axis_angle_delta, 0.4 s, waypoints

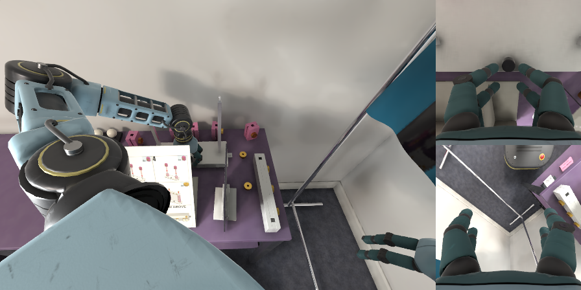R 368 -182 986, 0 0 -100, 0 100 0, 112, tips 19 -66 131, 19 66 131, -19 66 131, -19 -66 131. L 322 416 801, 0 0 -100, 71 -71 0, 30, tips 19 23 131, 19 -23 131, -19 -23 131, -19 23 131. Base. Head 44 52. Camera 107 53 1415, 44 43 -79, 69 -72 0

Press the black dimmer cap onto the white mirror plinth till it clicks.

right position: 0.0 0.0 0.0
left position: 0.0 0.0 -1.9; gripper: 3.1; thumb: 0.0 0.0 0.0; index: 0.0 0.0 0.0; middle: 0.0 0.0 0.0; ring: 0.0 0.0 0.0
head: -0.2 0.0
